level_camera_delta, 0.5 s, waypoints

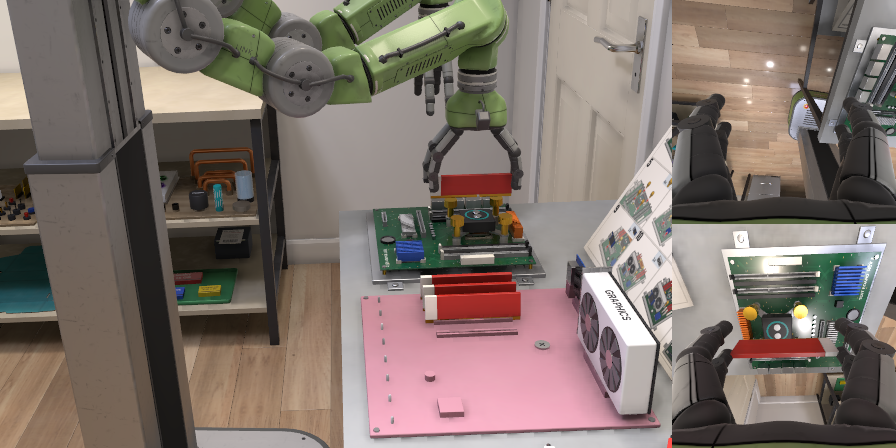R 202 466 1205, -1 100 1, -100 -1 0, 114, tips 18 -65 147, 18 65 147, -18 71 145, -18 -71 145. L 174 420 1534, 0 100 0, 6 0 -100, 126, tips 18 74 147, 18 -74 147, -18 -74 147, -18 74 147. Base. Camera 588, -2 41 91, 100 4 0

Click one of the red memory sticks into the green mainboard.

R512535592500500499501t500501500i500500500m500451503r500549503 L500500500500501500500 B500500500
